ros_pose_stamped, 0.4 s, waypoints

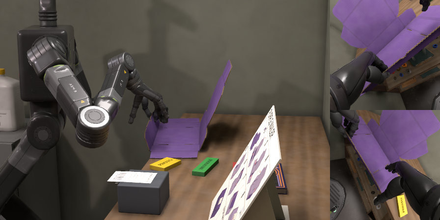R 336 -157 957, -7 -3 -100, 94 33 -7, 96, tips 15 -12 123, 21 106 124, 4 106 125, -13 107 121, -28 104 102. L 375 80 901, 10 -3 -99, -95 29 -11, 0, tips 16 -38 124, 21 -51 126, 3 -49 123, -12 -46 121, -28 -49 110. Base. Camera 263 -1927 1398, 8 97 -22, 100 -8 -2
right_pose: {position: {x: 0.3359, y: -0.1568, z: 0.9570}, orientation: {x: -0.579, y: -0.815, z: 0.030, w: 0.019}}
right_gripper: {position: 0.0960}
right_thumb: {thumb_x: 0.0152, thumb_y: -0.0122, thumb_z: 0.1230}
right_index: {index_x: 0.0213, index_y: 0.1058, index_z: 0.1242}
right_middle: {middle_x: 0.0039, middle_y: 0.1061, middle_z: 0.1251}
right_ring: {ring_x: -0.0127, ring_y: 0.1071, ring_z: 0.1213}
right_little: {little_x: -0.0282, little_y: 0.1040, little_z: 0.1024}
left_pose: {position: {x: 0.3751, y: 0.0804, z: 0.9012}, orientation: {x: -0.594, y: 0.803, z: -0.043, w: 0.033}}
left_gripper: {position: 0.0000}
left_thumb: {thumb_x: 0.0157, thumb_y: -0.0379, thumb_z: 0.1237}
left_index: {index_x: 0.0209, index_y: -0.0505, index_z: 0.1257}
left_middle: {middle_x: 0.0031, middle_y: -0.0491, middle_z: 0.1231}
left_ring: {ring_x: -0.0124, ring_y: -0.0465, ring_z: 0.1210}
left_little: {little_x: -0.0278, little_y: -0.0493, little_z: 0.1097}
base: {forward: 0.0000, left: 0.0000, turn_left: 0.000}

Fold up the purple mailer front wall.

right_pose: {position: {x: 0.3365, y: -0.1576, z: 0.9566}, orientation: {x: -0.579, y: -0.814, z: 0.030, w: 0.019}}
right_gripper: {position: 0.0955}
right_thumb: {thumb_x: 0.0152, thumb_y: -0.0122, thumb_z: 0.1231}
right_index: {index_x: 0.0210, index_y: 0.1062, index_z: 0.1240}
right_middle: {middle_x: 0.0040, middle_y: 0.1055, middle_z: 0.1253}
right_ring: {ring_x: -0.0123, ring_y: 0.1078, ring_z: 0.1210}
right_little: {little_x: -0.0285, little_y: 0.1046, little_z: 0.1019}
left_pose: {position: {x: 0.3769, y: 0.0782, z: 0.9012}, orientation: {x: -0.576, y: 0.816, z: -0.044, w: 0.032}}
left_thumb: {thumb_x: 0.0207, thumb_y: -0.0753, thumb_z: 0.1029}
left_index: {index_x: 0.0184, index_y: -0.0252, index_z: 0.1127}
left_middle: {middle_x: 0.0051, middle_y: -0.0441, middle_z: 0.1201}
left_ring: {ring_x: -0.0112, ring_y: -0.0422, ring_z: 0.1189}
left_little: {little_x: -0.0277, little_y: -0.0493, little_z: 0.1097}
base: {forward: 0.0001, left: 0.0001, turn_left: 0.000}
